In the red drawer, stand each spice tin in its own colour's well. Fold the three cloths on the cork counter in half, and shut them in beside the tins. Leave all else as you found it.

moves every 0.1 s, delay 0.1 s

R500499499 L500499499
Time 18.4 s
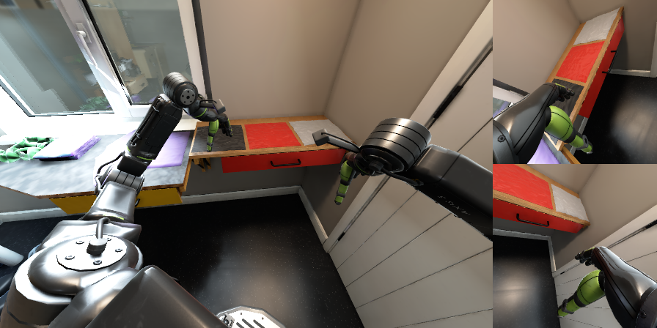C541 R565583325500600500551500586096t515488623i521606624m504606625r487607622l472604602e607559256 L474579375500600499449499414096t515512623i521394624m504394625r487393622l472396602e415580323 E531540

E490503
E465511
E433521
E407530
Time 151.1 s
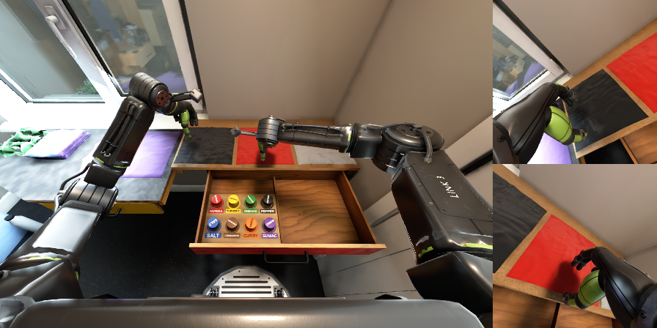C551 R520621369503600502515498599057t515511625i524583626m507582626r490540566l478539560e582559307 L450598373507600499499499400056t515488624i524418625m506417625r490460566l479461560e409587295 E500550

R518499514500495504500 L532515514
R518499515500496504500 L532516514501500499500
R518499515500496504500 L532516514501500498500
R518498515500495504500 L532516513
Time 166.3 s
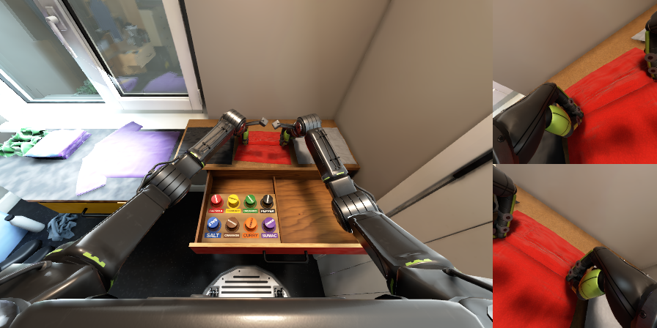C551 R543631390490599503501497600000t515542621i523544623m506544621r490540563l479540556e569601293 L496632393510600501499501400000t515462622i522457623m506454625r490457556l478459551e449587304 E500550

Rt506531483i494484491r500500497l500500498
Rt506533481i493483490m498484491l500500498
Rt506534481r500501497l500501498
R500500499l500501498 L500501498
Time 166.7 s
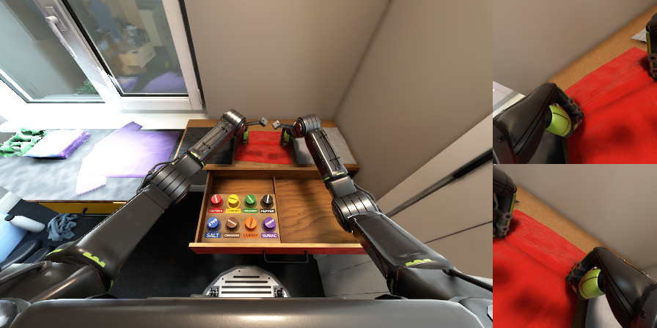C551 R543631390490599503501497600000t515541622i523544623m505542622r490540558l478541553e569601293 L496632393510600501499501400000t515462622i522457623m506454625r490457556l478459551e449587304 E500550

R500498499i493484491r500501498l500501498 L500498498
R500496499t506535480r500501498l500501498 L499495499
R500493499 L499493499
R500491499r500501499 L499491499t505474487i495514493m498512492r500499499l500499499
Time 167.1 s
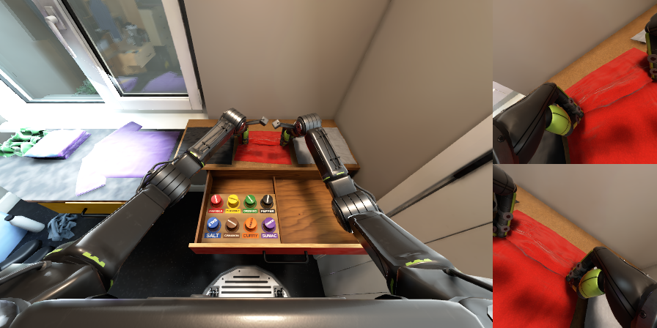C551 R543630389490599503501497600000t515542622i523544623m505542623r490541556l478542551e569601293 L496631393510600500499500400000t515459621i523456624m506458623r490457556l478459551e448587304 E500550

R500490499r500502499 L499489499t503482492i496510495m499508494
R499489499t506535479 L499488499t502489496i497508496m499505497
R499488499 L499488499
R499490499 L499491499
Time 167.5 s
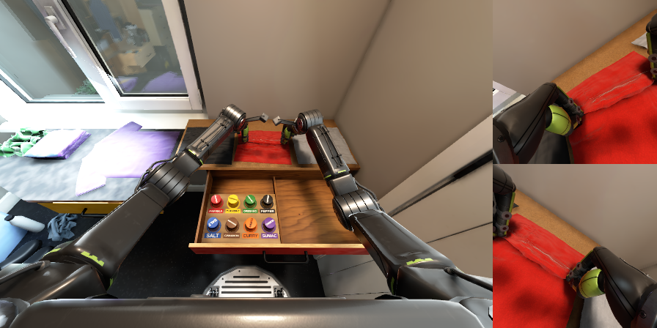C551 R543626390490599503501497600000t515542622i523544623m505542623r490543556l478542551e569600293 L496627393510600500499500400000t516460622i524454624m506458623r490457555l478458550e448586305 E500550

L500495499
R500498499t504526487i496492495m499493494r500500501
Rt504524489i497493496m499495495r499500500
Rt503518491i497496497m499497497r499501498l500501498 L499499498
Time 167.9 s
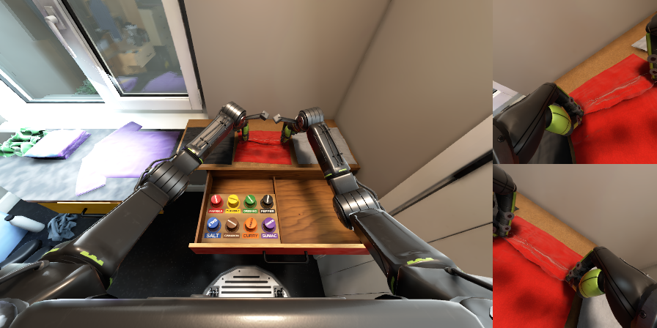C551 R543625389490599503501497600000t515543622i525545624m506545623r490543556l478542551e569599294 L496625393510600500499500400000t516460622i524454624m506458623r490457555l478458550e448585305 E500550

Rt502513493i497498498m498498498
Rt501506496i498499499m499500500r500501498 Ll501501501
Rt501495501i500501500m501504502r500501498l500501499
Rt500493502i500501501m501505503r500500501l501500501
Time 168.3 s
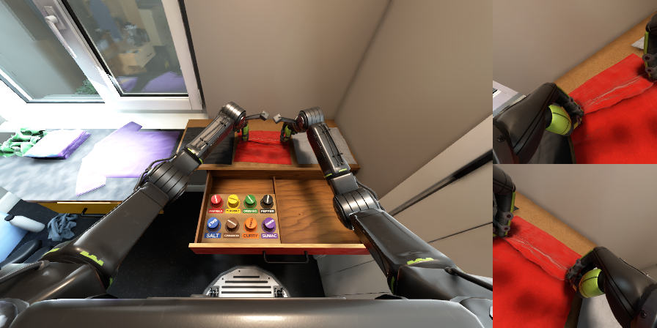C551 R543625389490599503501497600000t515545620i525549625m504546623r490544554l477543549e569599294 L496626393510600500499500400000t516460622i524454624m506458623r490457555l478458551e448586305 E500550

R499496499t500494502i500501501r500499503l501498503 L500496499
R499492499r500498505l501498504 L500492498
R499488499t500501499i499498499m500499499r500498504l501498504 L500489497
R500487499t502518492i497490495m499491494r500499503 L499487496
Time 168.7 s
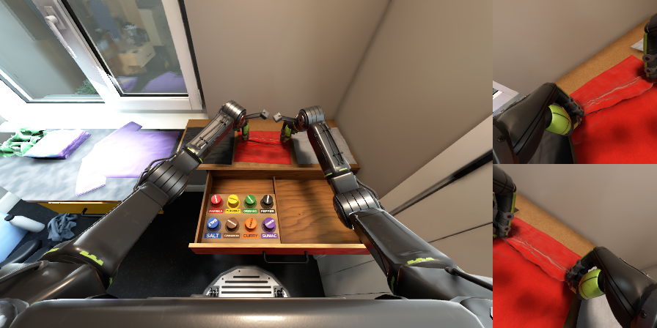C551 R543623389490599503501497600000t515540622i525550625m505550625r490542558l478541553e569598294 L496623392510600500499500400000t516460622i524454624m506458623r490457555l478458551e447585305 E500550

R500486499t504532483i495484492m499484490r500500501l501500501 L500486496
R500485499t500492503i500503502m502504503r500499504l501499503 L500485496
R500486499t500491504m502507504r500499507l500499506 L500486496
R499487499i503501501r500499506l500499505 L500487496
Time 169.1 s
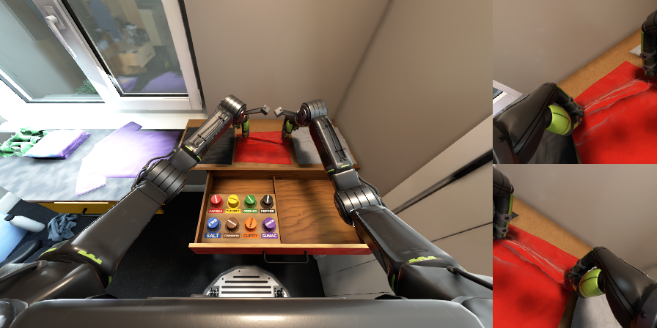C551 R543617390490599503501497600000t516544621i524552626m505547624r490541563l479539557e569597296 L496618391510600500499500400000t516460622i524454624m506458623r490457555l478458551e446584305 E500550

R499491499i501500500m500505502 L499491498
Rt499498501 L499495499
Rt499500501
Ri500501500m500499500
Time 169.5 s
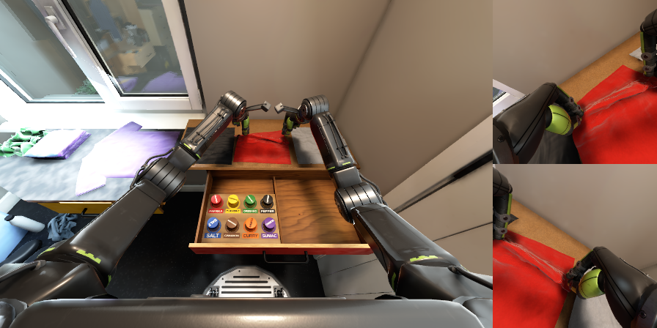C551 R543615390490599503501497600000t515538624i524550626m505552626r490540566l478539559e569596296 L496615391510599500499500400000t516460622i524454624m506458624r490457555l478458551e446583306 E500550

Rt500502500m501499500
Rt500503500
Rt501504500
Rt501503500i500502500
Rt501504499i499500500m500497499r500500499l501500499 L500498498
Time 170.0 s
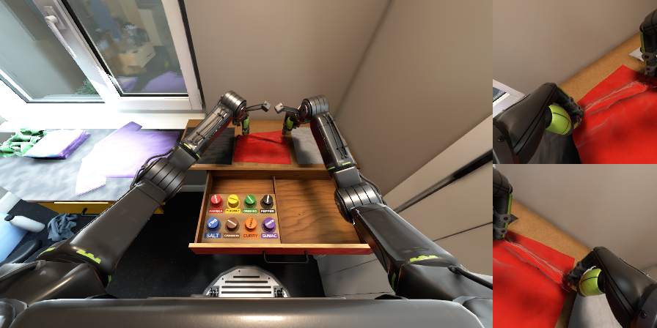C551 R543615390490599503501497600000t514540625i523548625m506551626r490540566l478539559e569596296 L496615391510600500499500400000t516460622i524454624m506458624r490457555l478458551e446583306 E500550

Rt501503499m500498499r500500498l501500498
Rr500500497
Rt501504499l500501498 L499499499
Rr500501498
Rm500498499
Rr500500499l500500499
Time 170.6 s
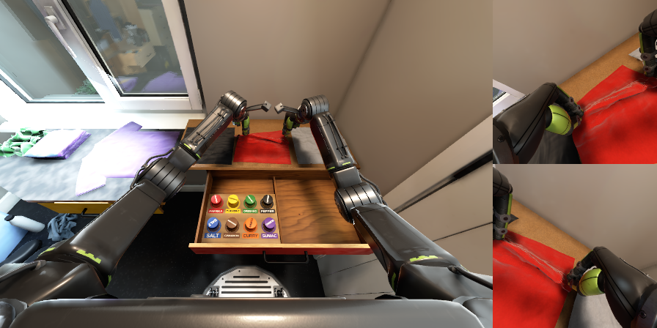C551 R543615390490599503501497600000t514540624i523549625m507550625r490541562l478540556e569596296 L496615391510600500499500400000t516460622i524454624m506458624r490457555l478458551e446583306 E500550

Rr500500499
hold
Rt501503499
hold
hold
Rt501504499
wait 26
L500504499
L501510499
L501515499
L500517499
